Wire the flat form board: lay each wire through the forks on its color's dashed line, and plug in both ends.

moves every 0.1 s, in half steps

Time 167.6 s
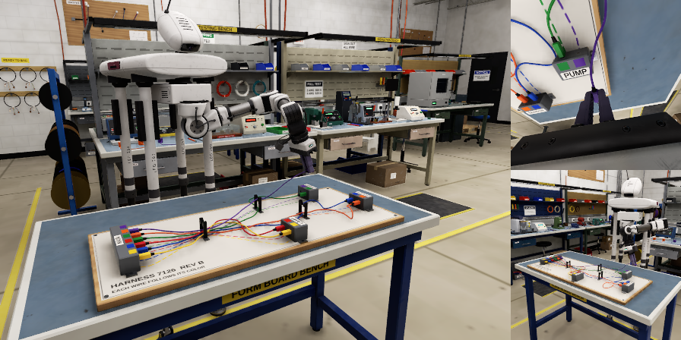C514 R548577560530594516451500587011e517515639

R387490483e500488488
R392500478e505494476
R418532465
R452566453
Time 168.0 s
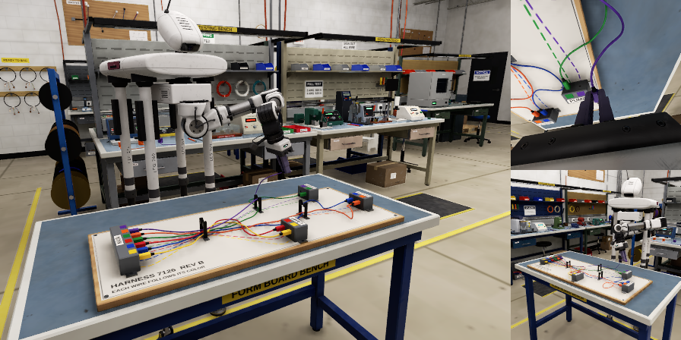C514 R527578555530594517451500587011e518514634

R490582454
R517574462
R533548478
R539524491
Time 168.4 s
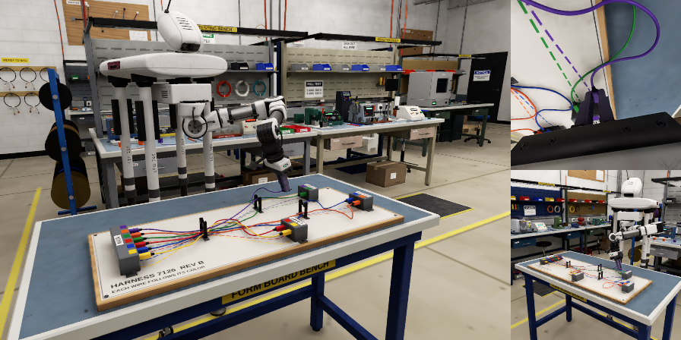C514 R529593547530594517451499587011e521521625

R527508497
R510502499
hold
hold
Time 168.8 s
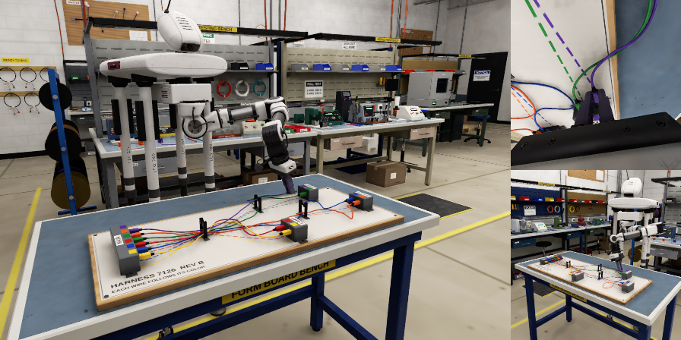C514 R532594547530594517451500587011e521522625

hold
R512500500
R522502499
R524502501
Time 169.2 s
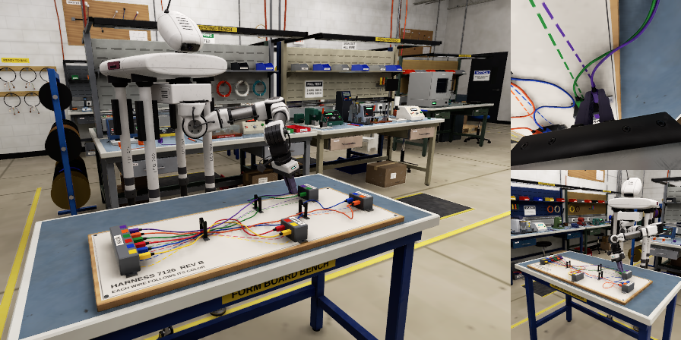C514 R535594547530594517451500587011e521522625

R520500505
R515500508
R515500508
R517500508
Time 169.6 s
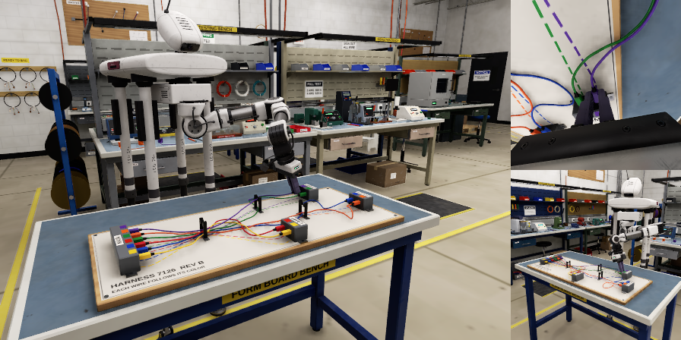C514 R537594547529594517451500587011e521523626

R519500511500500498500
R517500508
hold
hold
R504500503
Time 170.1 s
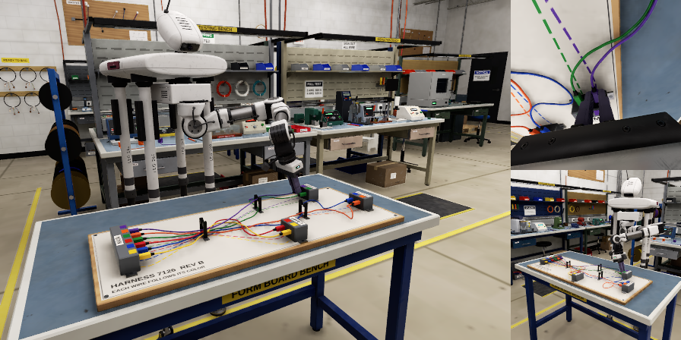C514 R538594548528595516451500587011e521523627

R498498500
R496498499
hold
hold
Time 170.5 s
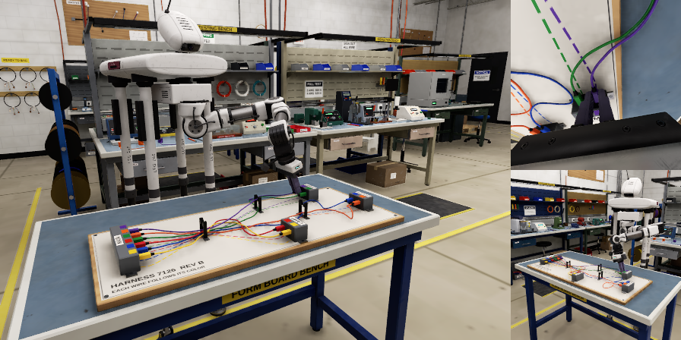C514 R538594548530594516451500587011e521522627

R500500500500500500500
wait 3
R498500500500500500510
hold
hold
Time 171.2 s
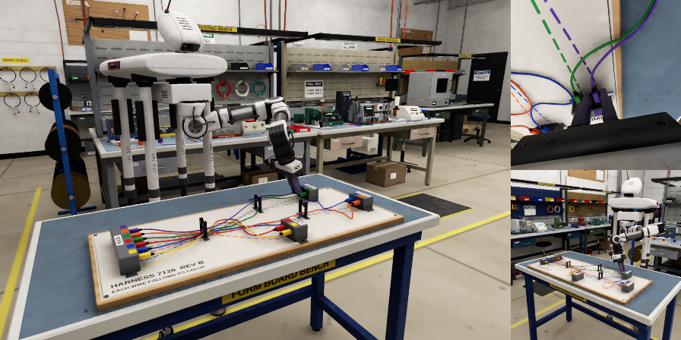C514 R538594548530594516451500587021e521522627

hold
R500488500
R498462500
R493438495500504502500
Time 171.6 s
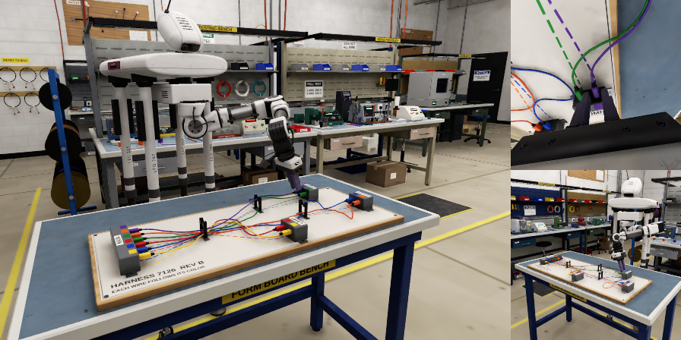C514 R537591548530594516451500587021e521521627

R480430485499514506500
R467440474501524508500
R456464464500532512500
R453486460500536514500
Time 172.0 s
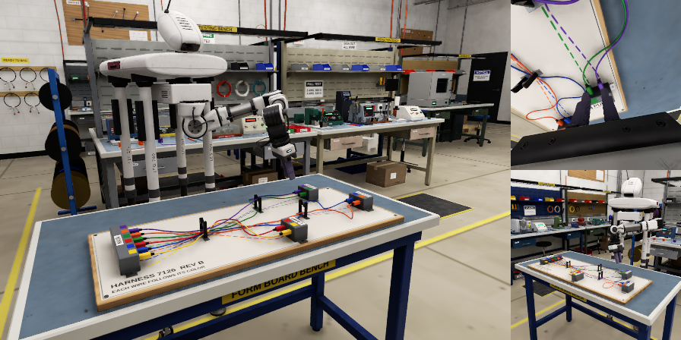C514 R530579542526596511469498595021e520515625

R453498462500536514500
R453502462500536514500
R451502461500536514500
R453502462500536514500
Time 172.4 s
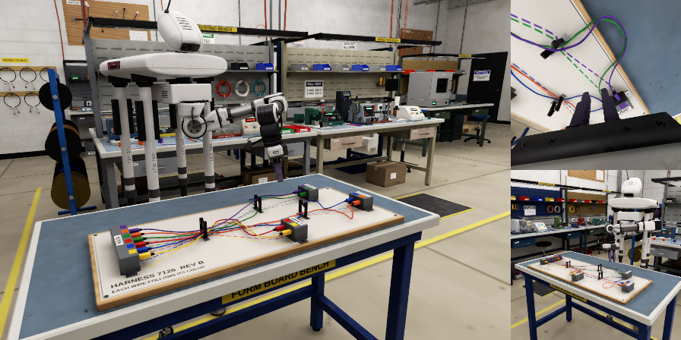C514 R520579533518598505495496600021e521518620

R453502462500536514500
R453502462498538514500
R450502463498538514500
R452502463500536514500
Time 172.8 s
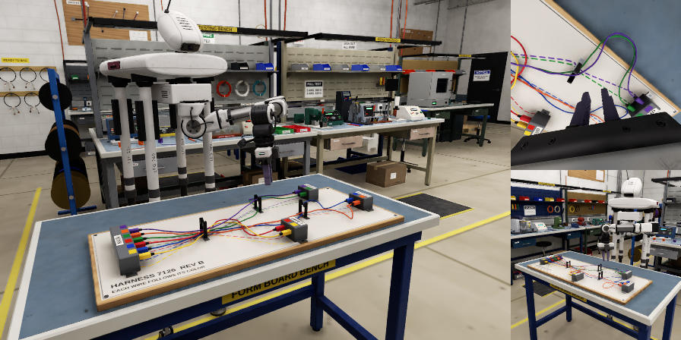C514 R510579525509600501523497597021e521521614

R454502464500534512500
R458502466500530512500
R467500475499524510500
R478500483499516506500
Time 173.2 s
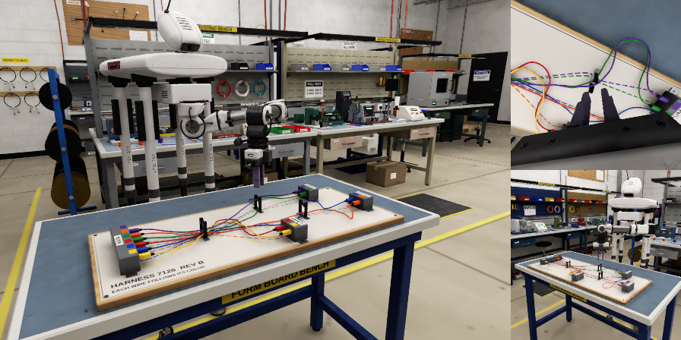C514 R502580519501600500542500591021e522524607

hold
hold
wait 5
R502500500
hold
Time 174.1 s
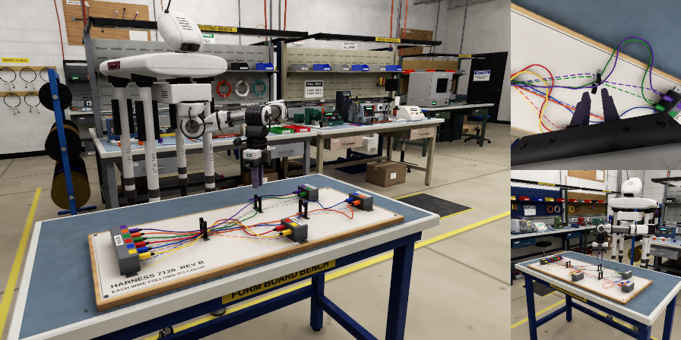C514 R501580519500600500543500590021e522524606

hold
hold
R500500500500500500513
hold
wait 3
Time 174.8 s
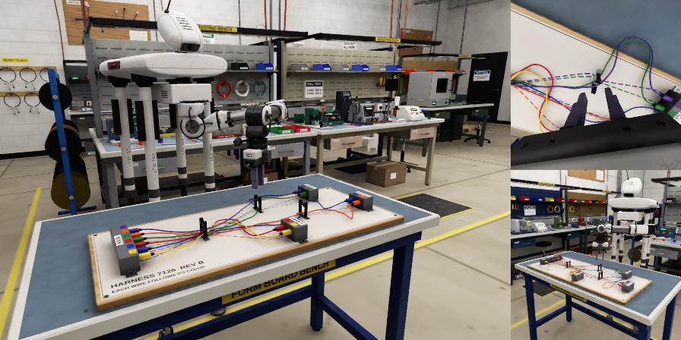C514 R502580519500600500543500590034e522524606

hold
R500506500
R500524500
R500538500500502500500
